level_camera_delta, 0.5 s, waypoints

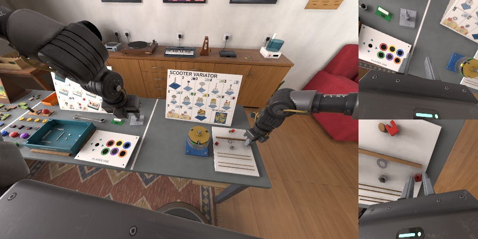R 374 562 331, 0 100 0, 94 0 35, 23. L -194 358 342, -1 94 34, 100 0 1, 36. Base. Camera 591, 0 75 67, 100 0 0

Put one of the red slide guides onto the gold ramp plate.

R500500500500500500477 L500500500500500500500 B500500500
